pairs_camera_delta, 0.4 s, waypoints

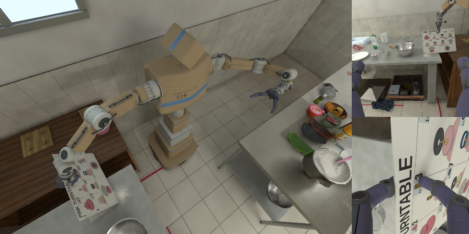R -598 375 885, -35 66 66, 71 -27 65, 22, tips 0 -19 147, 0 20 147. L 523 -81 959, -79 53 -31, -61 -67 41, 126, tips 0 75 146, 0 -74 147. Base. Camera 1235, 7 -52 -85

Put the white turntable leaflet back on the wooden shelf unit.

R: position x=+0 y=+0 z=+0 grip=-20 thumb thumb_x=+0 thumb_y=+19 thumb_z=-9 index index_x=+0 index_y=-30 index_z=-14 | L: position x=+0 y=+0 z=+0 | base forward=+0 left=+0 turn_left=+0.0
